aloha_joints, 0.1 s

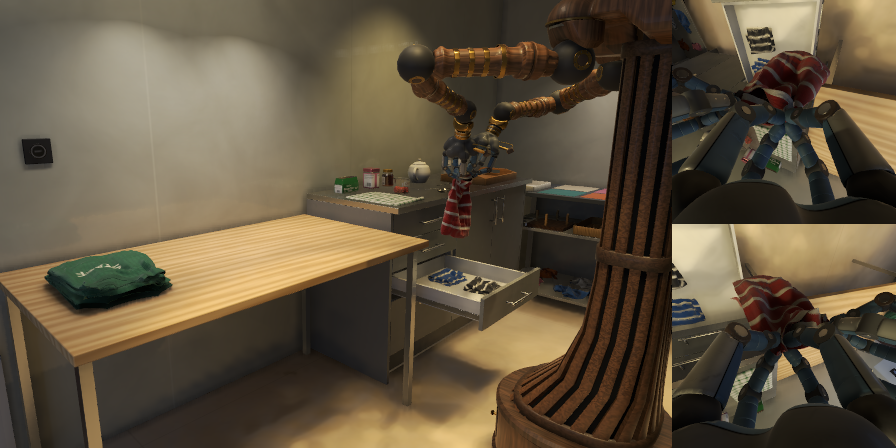R joints 52 80 -107 135 56 -60 44, 534 -45 1089, 26 41 -87, 64 61 48, 8, tips 0 -15 173, 13 -2 173, 0 12 172, -12 -3 171. L joints 49 91 -113 136 55 -50 53, 533 51 1089, 27 -40 -88, -64 61 -47, 3, tips 0 14 174, 11 1 172, -3 -9 171, -10 2 171. Torso joints 494. Base. Camera -423 1754 1319, 67 -70 -22, -72 -69 0
[0.860, 1.596, -1.964, 2.366, 0.958, -0.875, 0.922, 0.02, 0.000, 0.014, 0.174, 0.011, 0.001, 0.172, -0.003, -0.009, 0.171, -0.010, 0.002, 0.171, 0.915, 1.400, -1.863, 2.359, 0.975, -1.048, 0.774, 0.04, 0.000, -0.015, 0.173, 0.013, -0.002, 0.173, 0.000, 0.012, 0.172, -0.012, -0.003, 0.171, 0.494, 0.000, 0.000, 0.000]

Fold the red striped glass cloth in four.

[0.861, 1.595, -1.964, 2.366, 0.957, -0.875, 0.922, 0.00, 0.000, -0.008, 0.158, -0.017, 0.000, 0.149, 0.000, 0.019, 0.149, 0.019, 0.000, 0.149, 0.914, 1.400, -1.863, 2.358, 0.975, -1.048, 0.774, 0.00, 0.000, 0.004, 0.159, -0.016, 0.000, 0.150, 0.000, -0.017, 0.150, 0.016, 0.000, 0.151, 0.494, 0.000, -0.054, 0.002]
